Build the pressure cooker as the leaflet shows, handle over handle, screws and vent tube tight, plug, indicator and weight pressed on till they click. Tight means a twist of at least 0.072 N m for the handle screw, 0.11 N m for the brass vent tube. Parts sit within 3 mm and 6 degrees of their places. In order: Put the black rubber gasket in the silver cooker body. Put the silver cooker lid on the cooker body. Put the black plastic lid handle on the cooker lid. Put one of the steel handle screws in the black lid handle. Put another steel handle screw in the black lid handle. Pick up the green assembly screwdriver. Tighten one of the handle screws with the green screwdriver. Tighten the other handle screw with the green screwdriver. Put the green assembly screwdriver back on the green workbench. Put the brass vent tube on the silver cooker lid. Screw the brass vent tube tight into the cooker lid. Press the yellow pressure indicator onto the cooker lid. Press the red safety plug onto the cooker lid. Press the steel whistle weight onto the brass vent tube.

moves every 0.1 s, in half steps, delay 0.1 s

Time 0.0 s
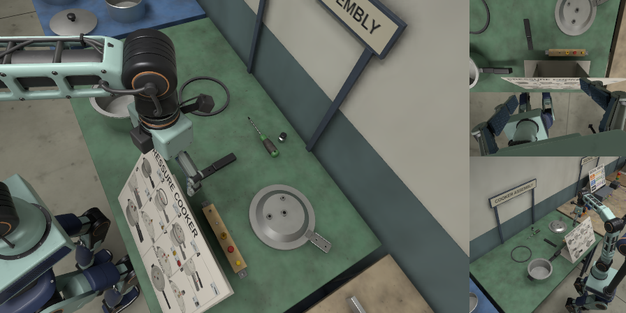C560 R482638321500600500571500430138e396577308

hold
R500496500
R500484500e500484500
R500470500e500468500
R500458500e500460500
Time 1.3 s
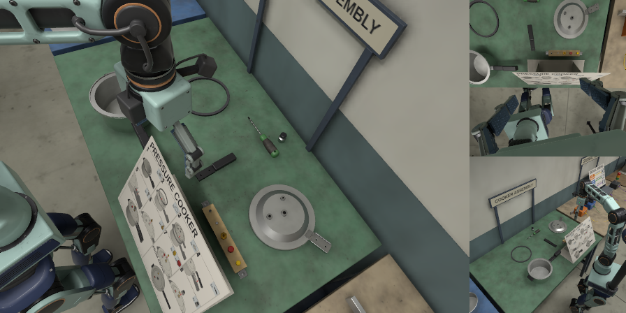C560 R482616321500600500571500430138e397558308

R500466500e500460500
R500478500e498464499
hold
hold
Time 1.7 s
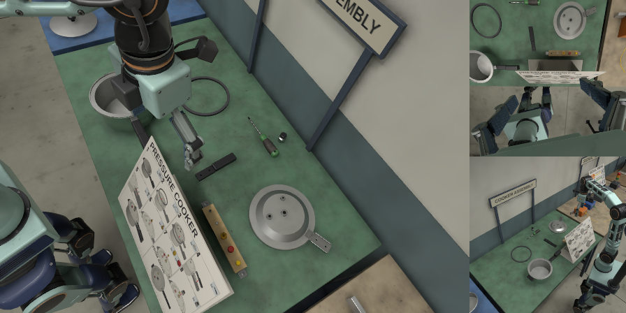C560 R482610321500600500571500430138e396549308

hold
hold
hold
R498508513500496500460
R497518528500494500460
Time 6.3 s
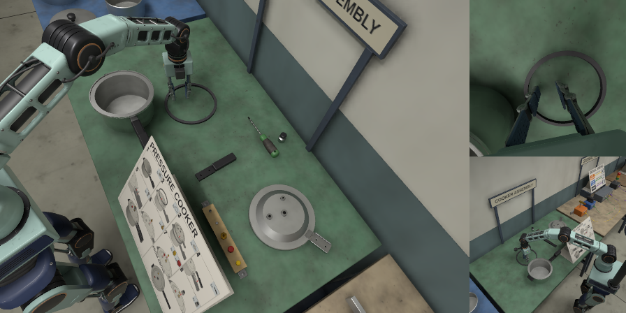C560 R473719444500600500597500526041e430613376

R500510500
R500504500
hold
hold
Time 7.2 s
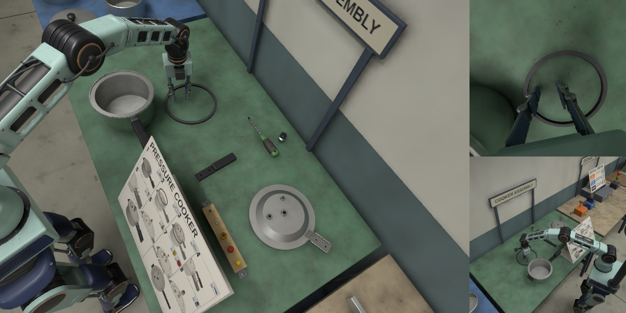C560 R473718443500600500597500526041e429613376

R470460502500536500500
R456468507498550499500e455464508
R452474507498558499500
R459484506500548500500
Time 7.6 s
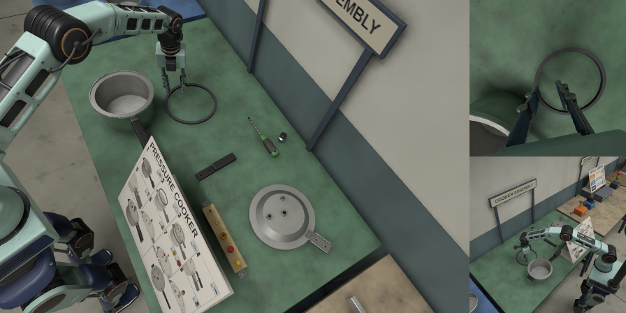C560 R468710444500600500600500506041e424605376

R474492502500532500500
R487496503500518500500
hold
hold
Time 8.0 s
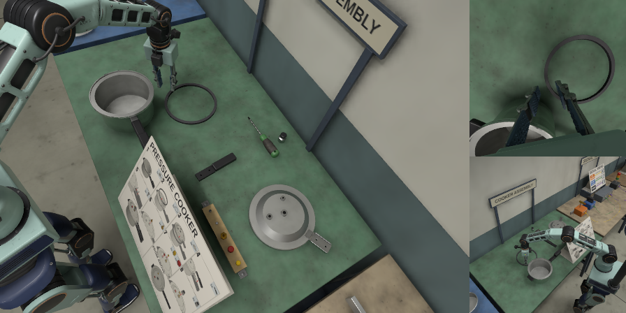C560 R460706446501600500597500474041e418601377

hold
hold
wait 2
R498510499
R498522499
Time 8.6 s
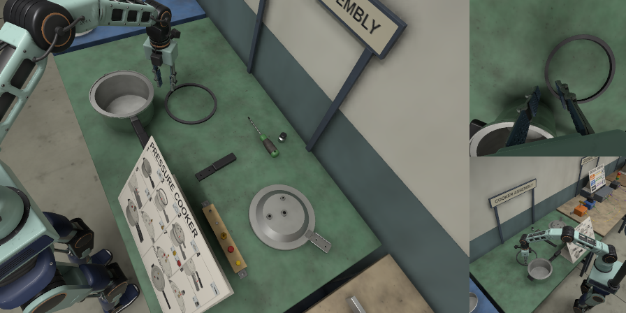C560 R460706446500600500597500474041e418601377

R498538499
R500544500
R500544500
R498540499
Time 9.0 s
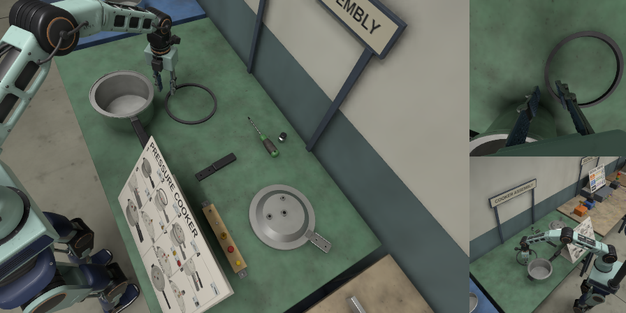C560 R460714445500600500597500474041e419605379

R500530500500500500500
R501520498
R500510500
hold
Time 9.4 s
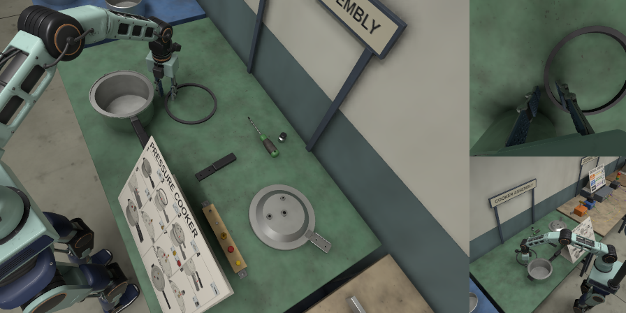C560 R460720445500600500597500474041e420609380

hold
R498504499500500500460
hold
hold
hold
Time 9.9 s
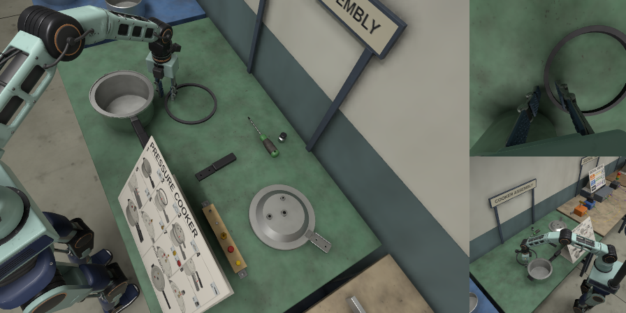C560 R460721445500600500597500474035e420608380

hold
hold
R500500500
hold
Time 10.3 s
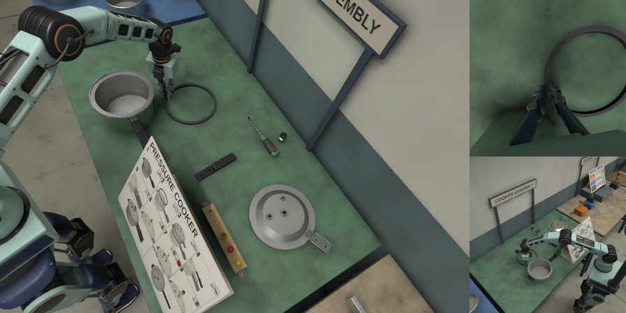C560 R460721445500600500597500474010e420609380

hold
hold
R500492500
R500482500
R496460500
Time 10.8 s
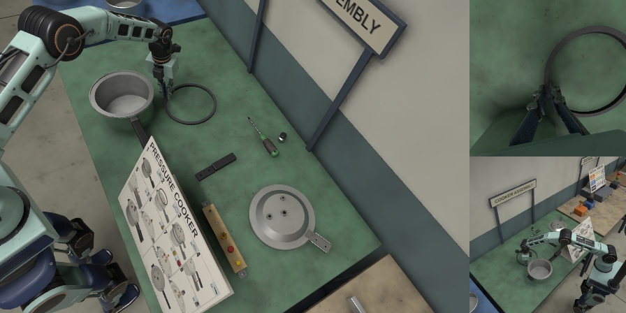C560 R460721445500600500597500474010e420608380

R491438500
R484412496
R479396494499500502500
R465392489
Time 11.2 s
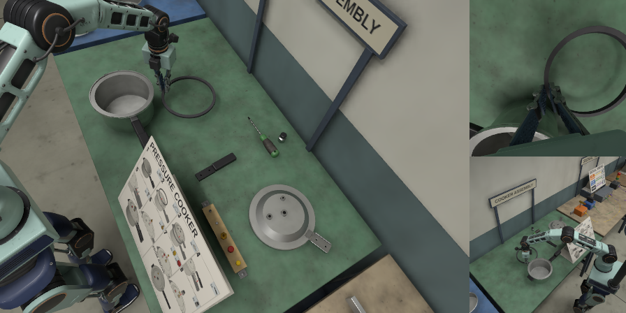C560 R458708445500600501597500474010e417599377

R451398486
R430416482498500504500
R409436476
R396460471500500504500
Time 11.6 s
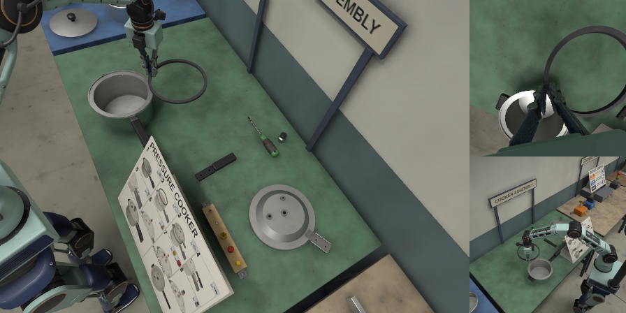C560 R447686442499600501597501474010e410584370

R387476467500498504500
R383488465
R382496466498500504500
R390504468500500504500
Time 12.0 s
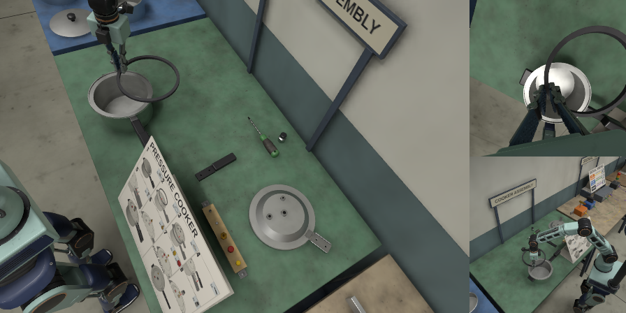C560 R423680435496600502597504475010e398571361

R404508473500500504500
R430508480
R455506486498500504500
R480504494
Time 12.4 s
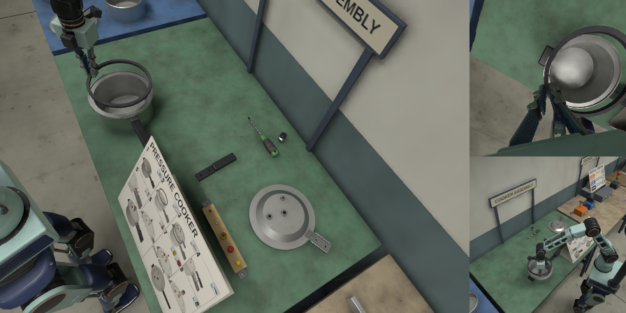C560 R402681429494600502596506474010e391565356

hold
hold
hold
hold
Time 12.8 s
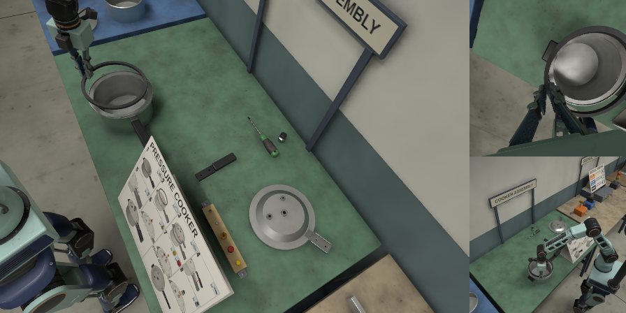C560 R400682429493600501596507474010e390565356

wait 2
R500508500
R502518501501500498500
R503526499
R504528500
R505526498
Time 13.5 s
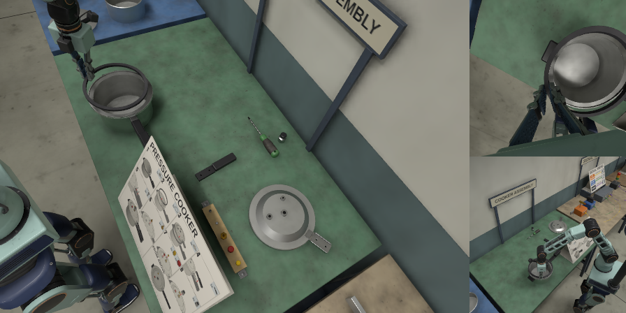C560 R400685429493600502596507474010e390566357

R505520498
R508516497499500497500
R508512497498500495500
R504508500e486504506
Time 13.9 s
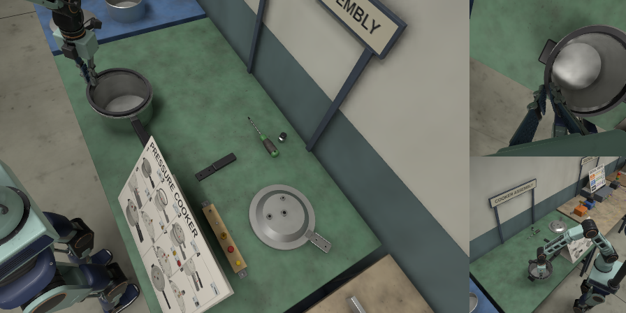C560 R402690428494600501596506474010e391568359

R500506500500500496500e487502504
R500502500e495500502
hold
hold
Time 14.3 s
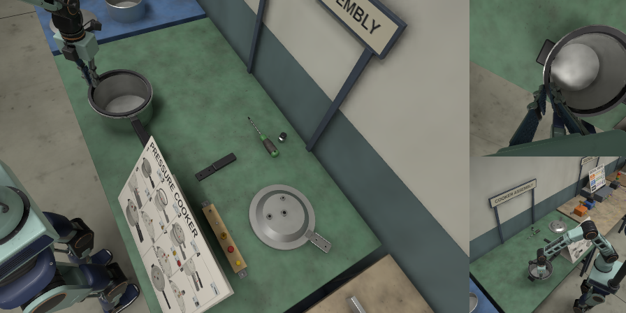C560 R402692428497600501597503474010e389568360

R500500500
hold
R500502500498500499500
R500506500499500497500
R498508499499500497500
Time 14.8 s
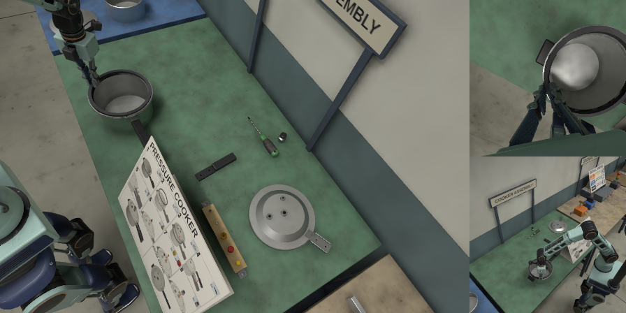C560 R402692428497600501597503474010e389569360

R498508499499500497500
R500500500500500500500
hold
hold
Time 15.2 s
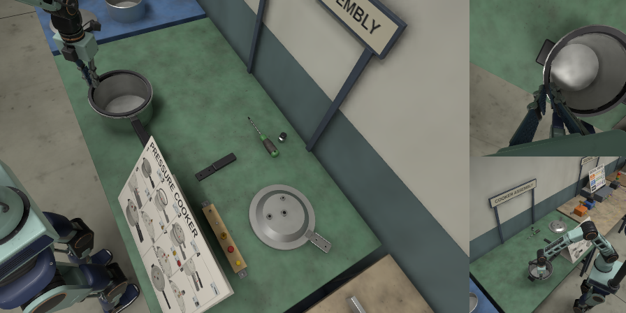C560 R402692428498600501597502474010e388569361

hold
hold
hold
R500500500500500500510
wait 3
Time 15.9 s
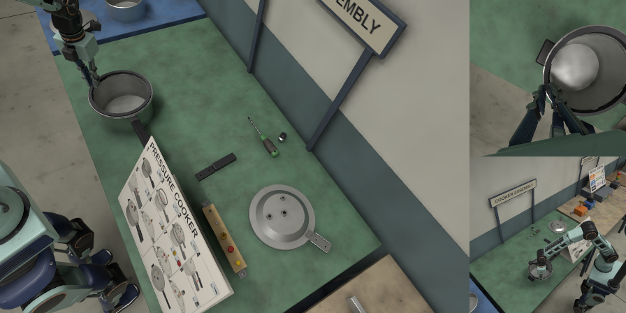C560 R402692428498600501597502474017e389569361

R500500500
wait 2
R500496500
R500490500
R500478500
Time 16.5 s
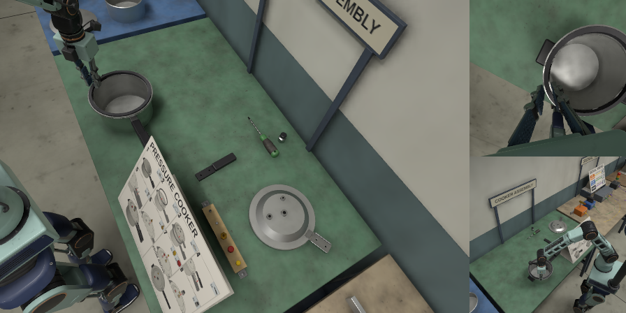C560 R402692428498600501597502474020e389569360

R500470500
R500464500
R500464500
R500470500
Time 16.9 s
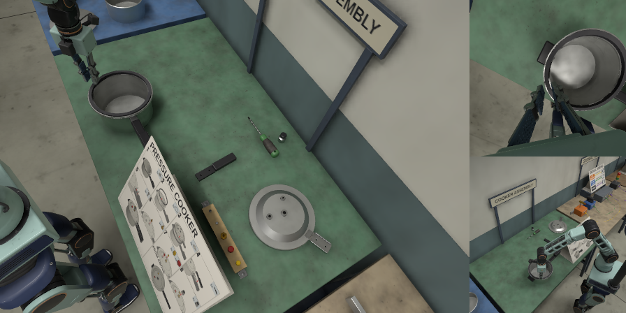C560 R402686428498600501597502474020e388566358

R500480500
hold
hold
R500500500
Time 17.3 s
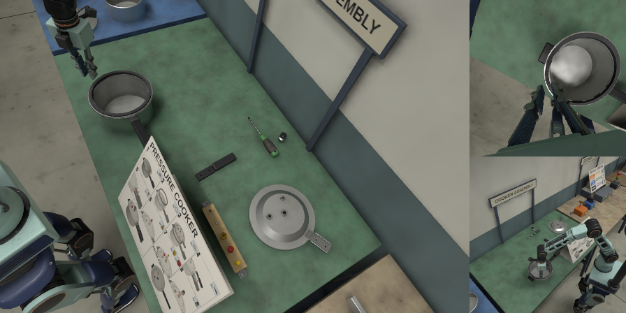C560 R402681428498600501597502474020e388565355

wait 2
B502497497
B504491491
B507484484
B510478478
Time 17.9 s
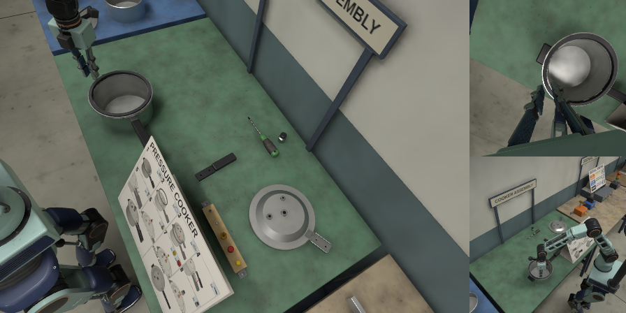C560 R405681428498600501596502473020e390565355

B513473474
B515469470
B515467468
B516466466
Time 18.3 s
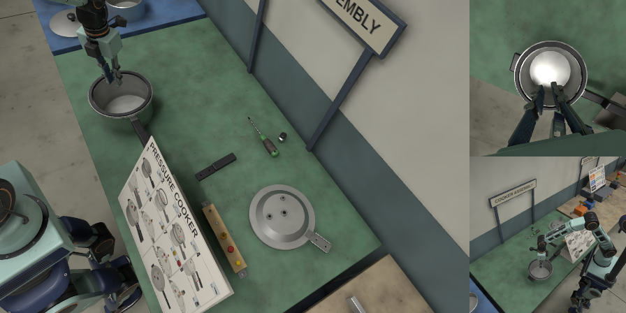C560 R427681420498600501594502466020e406565349

B516465466
B515467467
B514470470
B512474473
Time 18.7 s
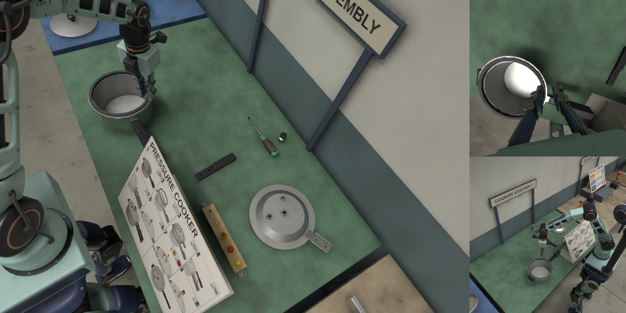C560 R455681409498600501590502456020e427565340

B510478478
B507484484
B505490491
hold
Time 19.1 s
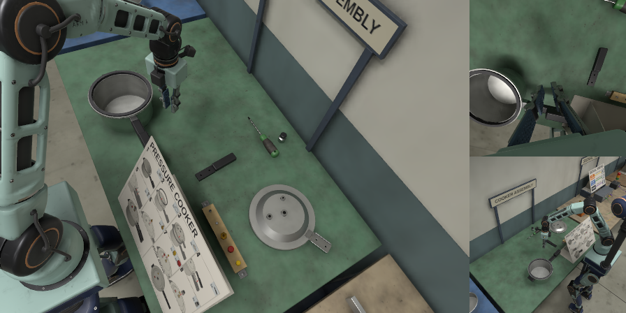C560 R473681399498600501587503450020e440565332

hold
hold
hold
hold
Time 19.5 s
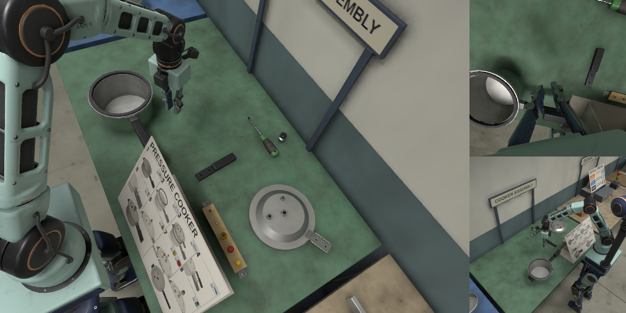C560 R473681399498600501587502450020e441565332

R510502492500500500520
R525506481
R546510465500502500500
R564514450
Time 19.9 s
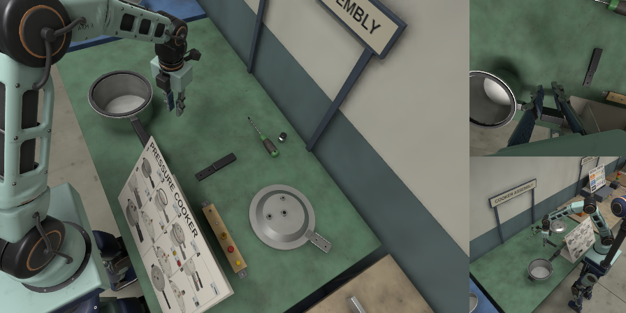C560 R475681397498600501587502450022e442565331

R577516437500504500500
R587518428
R591520427498502500500
R589522429498504500500
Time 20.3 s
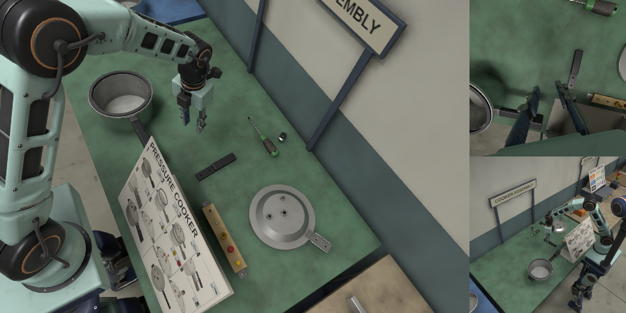C560 R492685383498600501585502448040e449564327

R591522427
R589518427500502498500
R591520427500504498500
R591520429498504498500
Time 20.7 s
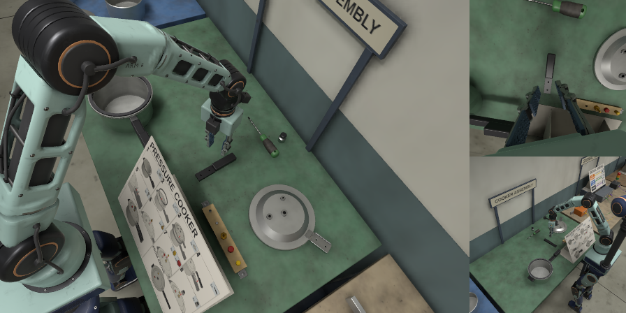C560 R512690367498600501584502446040e460567323

R591520427498504498500
R591520427
R589520427500502498500
R591520429500504498500e550532484
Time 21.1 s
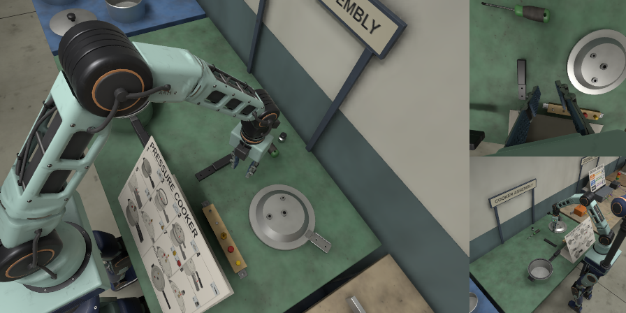C560 R532694351499600501583501444040e471571319

R591520427498504498500
R588520431
R581518437500502498500
R569516443500504498500
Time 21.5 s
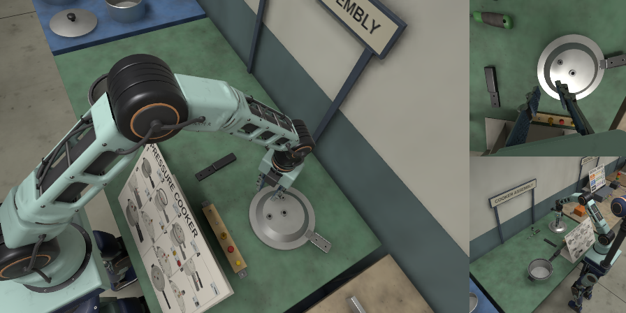C560 R549698337499600500582501442040e483579315

R552512458
R532508474
R514504491
hold
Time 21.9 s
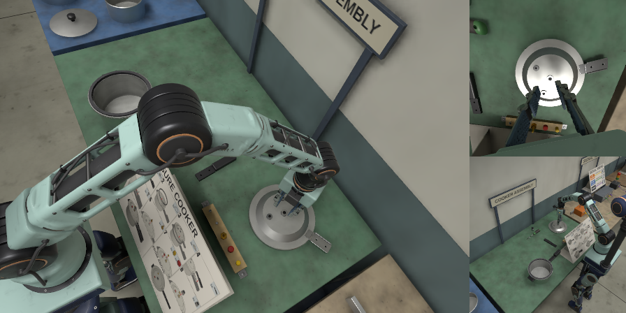C560 R563701326499600500581501441040e491586310

hold
hold
hold
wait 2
R502506500
